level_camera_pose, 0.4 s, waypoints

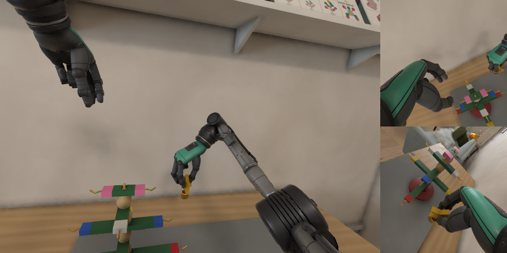R 10 304 531, -1 100 1, -92 -1 -40, 7, tips 15 35 124, 24 56 126, 6 58 125, -10 42 56, -22 41 51. L -205 39 378, 20 98 7, 25 2 -97, 42, tips 15 -18 124, 24 -75 125, 6 -76 125, -10 -40 66, -21 -39 60. Base. Head -31 5. Camera 561, 2 21 98, 100 -8 0
R502576383499600501408499460007t500500500i500500500m500500500r500500500l500500500 L449510344520598507525502403042t500500500i500500500m500500500r500500500l500500500 B500500500 E500500

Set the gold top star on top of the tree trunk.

R502566383501600499408500460000t501513495i499493497m500494497r500500501 L448500345519598507525502403042r500500499 E500501
